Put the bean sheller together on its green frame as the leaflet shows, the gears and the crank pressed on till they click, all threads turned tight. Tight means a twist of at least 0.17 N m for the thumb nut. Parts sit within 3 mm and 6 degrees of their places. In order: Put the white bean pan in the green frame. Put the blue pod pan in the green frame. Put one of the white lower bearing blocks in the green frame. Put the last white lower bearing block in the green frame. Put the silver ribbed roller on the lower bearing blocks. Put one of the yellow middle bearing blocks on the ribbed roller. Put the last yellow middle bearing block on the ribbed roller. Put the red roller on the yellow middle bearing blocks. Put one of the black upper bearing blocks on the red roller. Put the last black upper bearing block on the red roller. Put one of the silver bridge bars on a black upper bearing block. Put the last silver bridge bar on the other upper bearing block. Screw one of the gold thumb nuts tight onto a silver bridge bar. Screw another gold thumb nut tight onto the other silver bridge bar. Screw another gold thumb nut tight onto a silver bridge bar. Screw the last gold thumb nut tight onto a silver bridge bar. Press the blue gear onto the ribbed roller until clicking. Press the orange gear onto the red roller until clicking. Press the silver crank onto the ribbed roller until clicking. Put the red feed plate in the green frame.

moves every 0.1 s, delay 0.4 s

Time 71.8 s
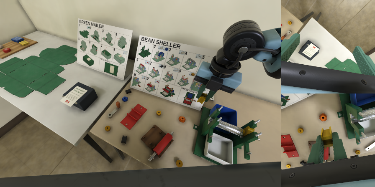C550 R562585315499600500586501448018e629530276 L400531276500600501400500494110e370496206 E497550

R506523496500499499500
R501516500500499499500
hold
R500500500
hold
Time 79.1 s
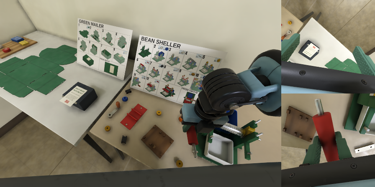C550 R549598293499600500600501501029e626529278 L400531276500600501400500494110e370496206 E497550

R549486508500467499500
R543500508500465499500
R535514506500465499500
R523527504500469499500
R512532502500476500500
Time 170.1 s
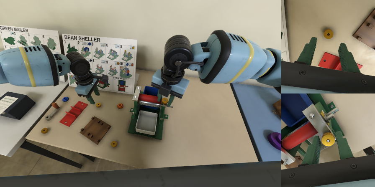C550 R524596320500600500594500467032e599547301 L441622342501600501480501402046e392539288 E497550

R500500500500443500500
R500501500500443500500
R500500500500444500500
R500500500500444500500
R500500500500444500500
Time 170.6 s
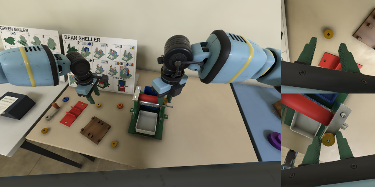C550 R524596320500600500575500567032e599546301 L441622342501600501480501402046e392539288 E497550

R500500500500443500500e501497500
R500500500500443500500
R500500500499443500500
R500500500499444500500
R500500500500444500500
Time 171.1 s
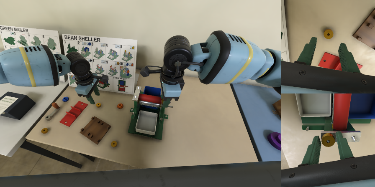C550 R524596320500600501467499594032e599546301 L441622342501600501480501402046e392539288 E497550

R500500500500445500500
R500500500500455500500
R500500500500467500468
R500500500500482500500
R500500500500494500500
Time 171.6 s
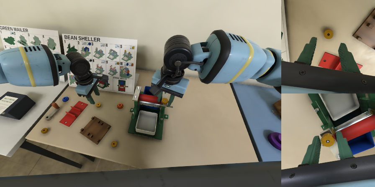C550 R524596320500600500404500527032e599546301 L441622342501600501480501402046e392539288 E497550

hold
R500500500500504500500e500496500
R500500500500523500500e500496500
R500500500500544500500
R500500500500553500500
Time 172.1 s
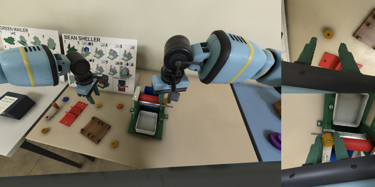C550 R524596320501600500401501486022e599547301 L441622342501600501480501402046e392539288 E497550

R500500500500554500500
R500500500500555500500e500499500
R500500500500555500500
R500500500500555500500
R500500500500555500500
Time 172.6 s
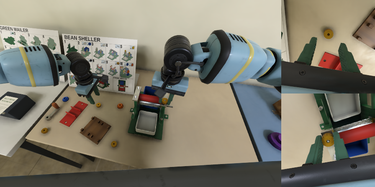C550 R524596320500600500413500549022e599546301 L441622342501600501480501402046e392539288 E497550

R500500500500555500500e500498500
R500500500500555500500
R500500500500554500500
R500500500500554500500
R500500500500555500500
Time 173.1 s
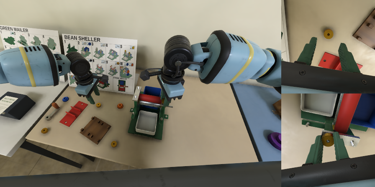C550 R524596320500600500498500600022e599546301 L441622342501600501480501402046e392539288 E497550

R500500500500555499500e499498501
R500500500500555499500
R500500500500555500500
R500500500500555500500
R500500499500555499500e499498500
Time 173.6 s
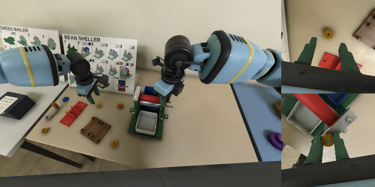C550 R524596320500600500585500553022e599546301 L441622342501600501480501402046e392539288 E497550

R500500500500555499500
R499500500500551500500
R499500500500533500500
hold
R500500500
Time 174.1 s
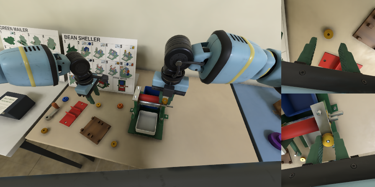C550 R524597320500600500584500445022e599546301 L441622342501600501480501402046e392539288 E497550

hold
R500500500500501500511
hold
hold
hold
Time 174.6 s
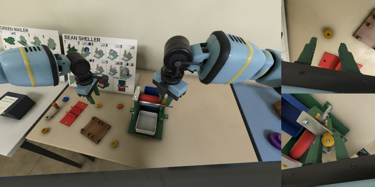C550 R524597320500600500565500424023e599547301 L441622342501600501480501402046e392539288 E497550

R500498500500499500500 L500502500
R500490500500491500500 L500511500
R500483500500481500500 L500520499
R500484498500470500500 L500525499
R501489496500460500500 L501525500
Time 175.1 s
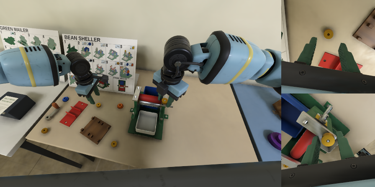C550 R524596320500600500565500424034e599547301 L441622342501600501480501402046e392540288 E497550

R503492495500456500500 L501523500
R503494494500456500503e505495498 L500519500
R503496493500456500500 L500512500
R504497492499456500500 L500504499500501500460
R504498491499456500500 L500500500500501500460
